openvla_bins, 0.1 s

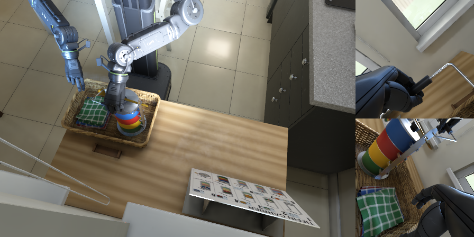R -425 -154 1041, -20 55 81, 37 81 -46, 56, tips 12 5 104, 20 73 105, 5 74 105, -8 34 55, -18 33 50. L -229 -33 859, -8 56 83, 21 -80 56, 0, tips 14 -39 103, 20 -45 105, 5 -39 103, -9 -36 47, -19 -35 43. Base. Camera 1069, 4 -42 -91

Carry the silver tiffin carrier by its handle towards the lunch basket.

128 128 128 128 128 128 178 128 128 128 128 128 128 128 128 128 128 128 128 128 128 128 128 131 131 132 129 128 0 128 128 128 128 128 128 128 128 128 128 128 128 128 128 128 128 128 128
